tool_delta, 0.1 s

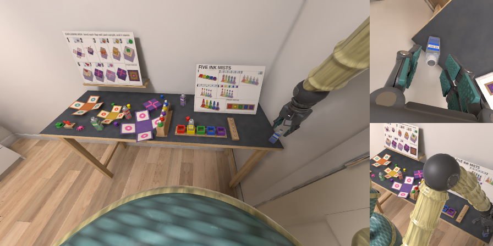R 478 451 395, 23 96 13, -47 0 88, 46. Camera 573, 0 73 69, 100 0 0

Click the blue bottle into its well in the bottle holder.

R500500511499500497500
